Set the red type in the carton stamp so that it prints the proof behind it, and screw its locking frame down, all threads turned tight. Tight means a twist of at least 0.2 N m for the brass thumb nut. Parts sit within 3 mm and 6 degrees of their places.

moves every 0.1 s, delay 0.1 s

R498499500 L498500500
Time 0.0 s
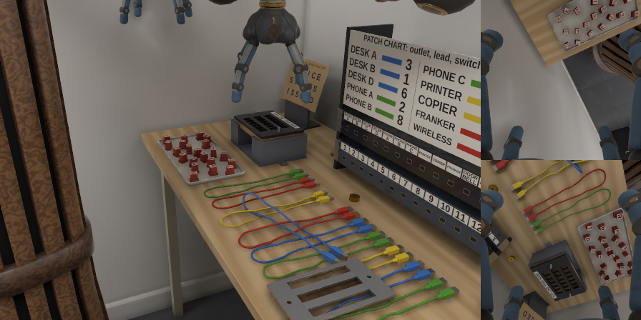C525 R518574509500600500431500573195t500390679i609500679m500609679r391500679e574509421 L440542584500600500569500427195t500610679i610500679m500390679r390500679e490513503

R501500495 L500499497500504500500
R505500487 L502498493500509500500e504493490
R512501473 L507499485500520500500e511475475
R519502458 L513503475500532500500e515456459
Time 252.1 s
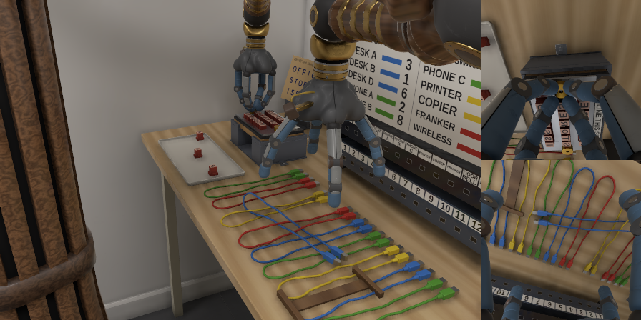C525 R539596440500600500498500600195t500390679i610500679m500610679r390500679e550510338 L510611586498600496542505590015t500518679i517500679m500483679r484500679e498495496

Lt500498499i497500498m500502498r503500498
Lt500496499i494500496m500504497r507500496
hold
L499502500500500500500
hold
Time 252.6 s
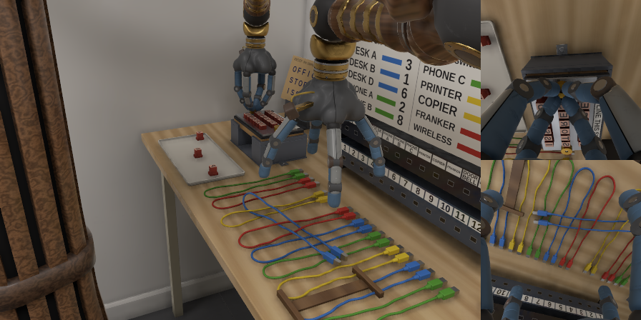C525 R539596440500600500498500600195t500390679i610500679m500610679r390500679e550510338 L510611586498600496542505591009t500516678i515500678m500487677r485500678e498495496

hold
L499503499499522500500e499504500
L499504499499543500500
L499504499500550500500e499509497
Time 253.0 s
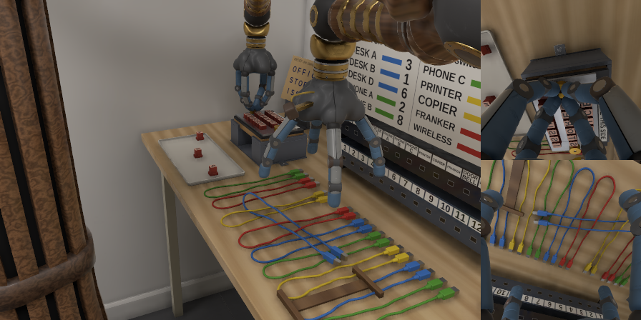C525 R539596440500600500498500600195t500390679i610500679m500610679r390500679e550510338 L510611586497600496560505580008t500515677i515499678m500487677r485500678e498495496

L499504499500549500500e499508495
L500504499500549500500e498511493
L500504498499549500500e498511495
L499504498499549499500e498509494
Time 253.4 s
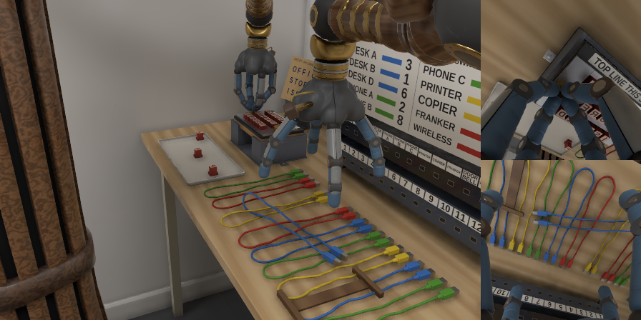C525 R539596440500600500498500600195t500390679i610500679m500610679r390500679e550510338 L510611586495600499598505520008t500514677i515499678m500486678r485500678e498498493

L499504498499548499500e498509494
L499504498500547500500e498509494
L499504498500547500500
L499504498499547500500
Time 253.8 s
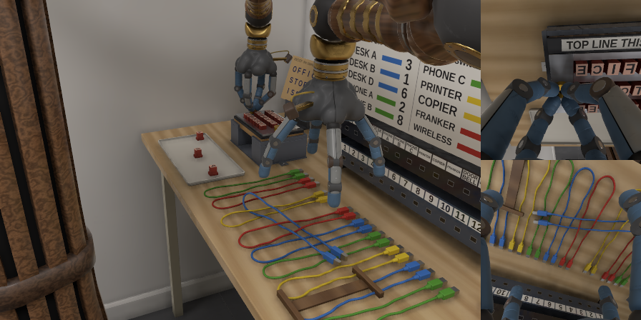C525 R539596440500600500498500600195t500390679i610500679m500610679r390500679e550510338 L510611586496600503587505452008t500514677i515498678m500486678r485500678e497501490

L499504498499547500500e497511495
L499504497499547500500e497510495
L499504497499547500500e497511495
L499504497499548500500e497512496
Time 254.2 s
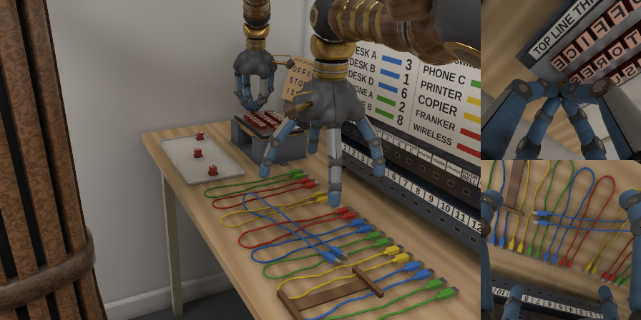C525 R539596440500600500498500600195t500390679i610500679m500610679r390500679e550510338 L510611586498600504536505407008t500514677i515498678m500486678r485499678e496504487

L498504498499547500500e496513497
L498504498499547500500e496513498
L498504498499547500500e495516498
L498504498499547500500e495516499
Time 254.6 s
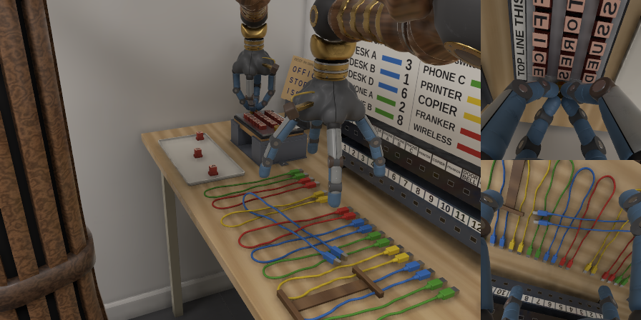C525 R539596440500600500498500600195t500390679i610500679m500610679r390500679e550510338 L510611586501600505468505405008t500514677i515497678m500486678r485499678e495509485

L498504498499548500500e495516500
L498504498499548500500e495516501
L498504498500549500500e494518501
L498504498500550500500e493519502
